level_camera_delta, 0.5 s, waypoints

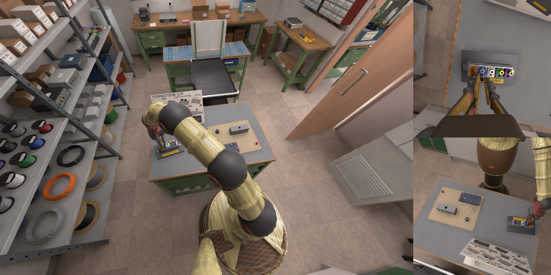R -326 899 511, 1 100 -1, 89 0 46, 10. Base. Camera 1027, 0 85 53, 100 -1 0

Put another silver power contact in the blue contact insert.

R500509500500500500495 B500500500
